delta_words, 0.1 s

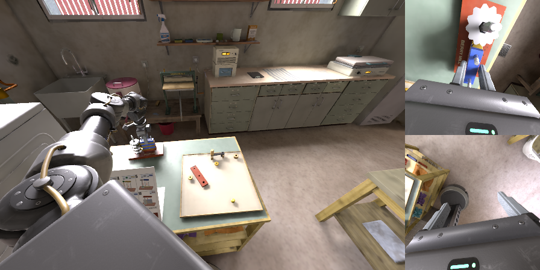R 612 342 -26, 0 100 0, 82 0 -57, 110. L -363 628 660, 0 100 0, -19 0 98, 29. Base. Head 35 41. Camera 1545, 0 66 75, 100 0 0

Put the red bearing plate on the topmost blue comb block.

R right 0 L up 5 B500500500
